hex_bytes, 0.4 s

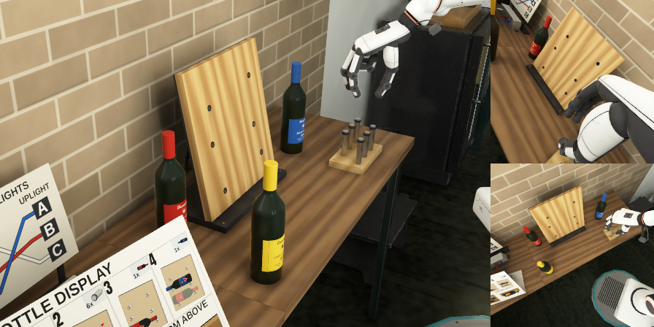R 346 598 1571, -5 100 -1, -100 -5 3, 41, tips 22 34 177, 34 96 178, 9 97 178, -14 57 94, -30 55 85. Base. Camera 897, 1 47 88, 100 -2 0

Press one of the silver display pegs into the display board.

58C741A937C77F588BC018028207F37FA7DF7F28067D57F88028017ED7FD8067EE800800800
